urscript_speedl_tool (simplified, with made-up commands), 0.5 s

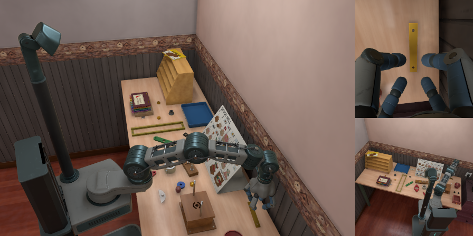R 375 1081 789, 2 100 0, 77 -1 -64, 44, tips 0 -31 157, 31 0 157, 0 32 157, -32 0 157. Base. Camera 1184, 1 61 79, 100 -1 0

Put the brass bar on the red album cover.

speedl(in_tool([-0.005, 0.004, 0.127, 0.03, -0.03, -0.01]), a=5)
rq_move(185)
set_thumb([0.000, 0.000, 0.000])
set_index([0.000, 0.000, 0.000])
set_middle([0.000, 0.000, 0.000])
set_ring([0.000, 0.000, 0.000])
set_base([0.000, 0.000, 0.000])
